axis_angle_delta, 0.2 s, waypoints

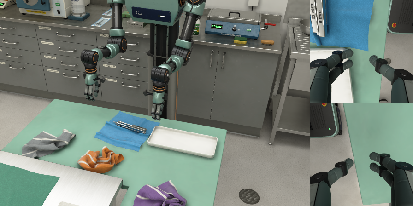R 495 -187 934, 1 0 -100, 100 0 1, 31, tips 0 -24 145, 12 24 147, -12 24 146. L 502 195 915, 0 0 -100, -100 1 0, 31, tips 0 24 146, 12 -24 146, -12 -24 147. Base. Camera 1792 659 1884, -78 -30 -55, -36 93 1

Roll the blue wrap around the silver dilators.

right position: 0.1 -0.1 -0.1; rotation: 0.77 0.63 -0.09 0.1; gripper: 3.2; thumb: 0.0 0.0 0.0; index: 0.0 0.1 0.0; middle: 0.0 0.0 0.0
left position: 0.1 -0.1 0.0; gripper: 3.1; thumb: 0.0 0.0 0.0; index: 0.0 0.0 0.0; middle: 0.0 0.0 0.0
base: -4.2 3.9 -0.9
